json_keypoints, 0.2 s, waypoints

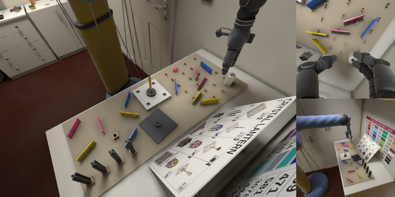R 910 -66 1026, 6 -3 -100, -7 100 -3, 47, tips 0 -37 176, 15 32 178, -15 32 178. Base. Camera 952 -676 1472, -41 45 -79, 80 60 -7
{"arm": {"points": [902.4, -62.6, 1145.4, 912.0, -99.2, 1026.7, 907.6, -32.7, 1024.6], "thumb": [0.0, -37.3, 176.3], "index": [15.2, 32.0, 178.0], "middle": [-15.2, 31.6, 178.1]}, "base": [0.0, 0.0, 0.000]}

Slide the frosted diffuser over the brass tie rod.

{"arm": {"points": [929.2, -44.1, 1132.1, 927.3, -68.7, 1012.1, 936.3, -20.8, 1012.1], "thumb": [0.0, -29.2, 174.4], "index": [15.2, 27.9, 176.4], "middle": [-15.2, 28.0, 176.6]}, "base": [0.0, 0.1, 0.000]}
